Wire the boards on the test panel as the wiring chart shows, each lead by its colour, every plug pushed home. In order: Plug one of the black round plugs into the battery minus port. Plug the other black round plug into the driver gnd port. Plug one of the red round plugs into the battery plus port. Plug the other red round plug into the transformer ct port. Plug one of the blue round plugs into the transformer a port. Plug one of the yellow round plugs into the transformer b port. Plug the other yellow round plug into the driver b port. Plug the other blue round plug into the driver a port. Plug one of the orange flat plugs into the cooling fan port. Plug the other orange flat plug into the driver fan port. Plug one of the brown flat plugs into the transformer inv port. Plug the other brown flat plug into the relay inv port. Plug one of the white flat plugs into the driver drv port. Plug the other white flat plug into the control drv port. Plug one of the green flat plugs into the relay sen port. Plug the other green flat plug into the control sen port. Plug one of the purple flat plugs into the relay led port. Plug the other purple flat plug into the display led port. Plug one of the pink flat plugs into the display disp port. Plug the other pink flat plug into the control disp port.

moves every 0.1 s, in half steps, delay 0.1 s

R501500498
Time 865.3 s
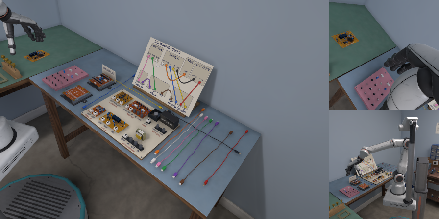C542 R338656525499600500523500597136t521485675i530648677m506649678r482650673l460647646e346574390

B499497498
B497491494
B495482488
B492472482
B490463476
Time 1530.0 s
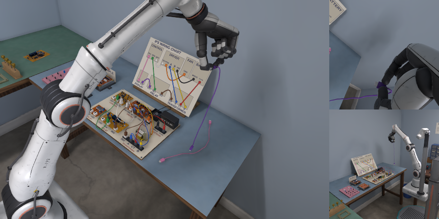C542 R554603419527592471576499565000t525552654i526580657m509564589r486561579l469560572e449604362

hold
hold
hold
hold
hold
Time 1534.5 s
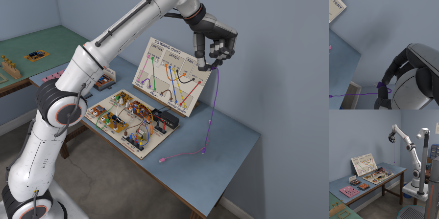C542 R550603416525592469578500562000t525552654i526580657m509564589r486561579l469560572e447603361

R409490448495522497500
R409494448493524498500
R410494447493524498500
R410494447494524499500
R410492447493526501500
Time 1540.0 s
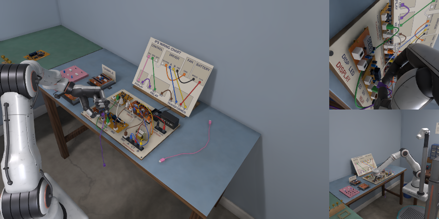C542 R446711464558559445568501573000t526551655i526580657m509564588r485561579l469560572e405611388

hold
hold
hold
hold
hold
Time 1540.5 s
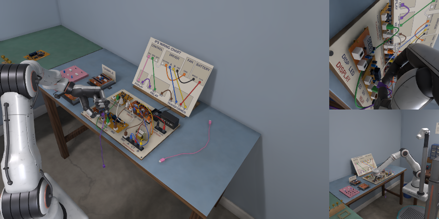C542 R446711464558559445568501573000t526551655i526580657m509564588r485561579l469560572e405611388

hold
hold
hold
hold
hold
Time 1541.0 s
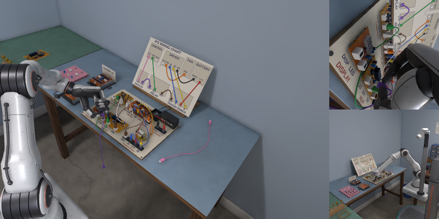C542 R446711464558559445568501573000t526551655i526580657m509564588r485561579l469560572e405611388

hold
hold
hold
hold
hold
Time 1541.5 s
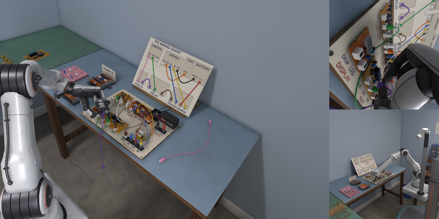C542 R446711464558559445568501573000t526551655i526580657m509564588r485561579l469560572e405611388

hold
hold
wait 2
R502504499500496500500t500505498i501494497
R503510500498492501500t500504498i501495497
R503512500498492501500
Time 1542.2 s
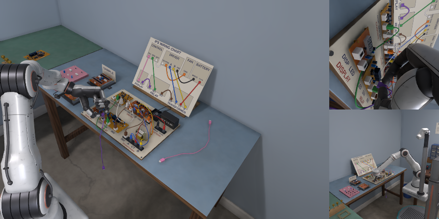C542 R446712464559559445568501574000t526551655i526580657m509564588r485561579l469560572e405611388

R501510502500496503500
R500508500t500504499i501496498m500500501
R500506497r500500501
Rm500499501l501499501
Rm500499501
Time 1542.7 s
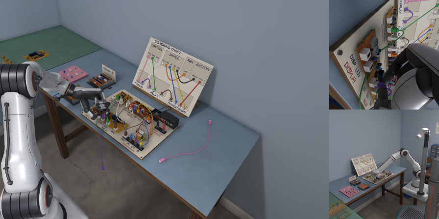C542 R446715464560560447565502576000t525551655i526580656m509564589r485561579l469560572e405611389

hold
Rm500500501r500500501
Rl501500501
hold
Rt500503498
R502498499
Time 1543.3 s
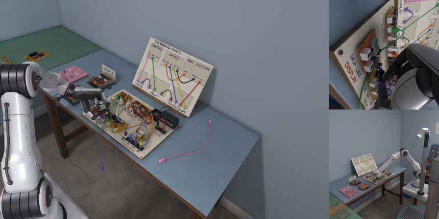C542 R446715464560560447565502576000t525551655i526581656m509564591r486561581l469559574e405611389

R503496497499498498500
R503498497496498495500
R500498497494500492500
R497502500492502491500
R498502501491502489500
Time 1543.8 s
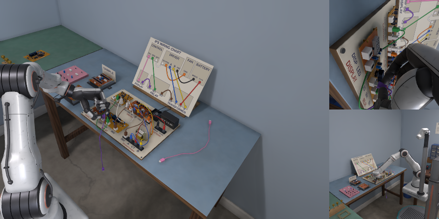C542 R446714464563556445565502576000t525550654i526580656m509564591r486561581l469559574e405612390

R498504501489502486500
R497504500491500489500t500505499
R499502498495500494500i501495498m500500499r500500499l500500499
Rt502506498i501494497
Rt502507498i501493497r500500498
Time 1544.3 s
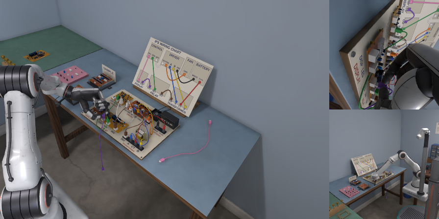C542 R446715465566546441566502575000t524551654i526581656m509564590r486561581l469559573e402617395

Rt502507497i501492496
hold
Rt502507497m500500499
R500498497
hold
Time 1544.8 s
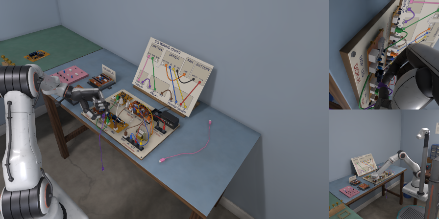C542 R446715465566546441566502575000t524552654i526581656m509564589r486561580l469559573e402617395

R500498500502498499500
R500498500503496497500
R500500500502498496500t501506498i501493497
R499502498501498494500t501503499i501496498r500501499l500501499
R499502498499500493500r500501500l501500500
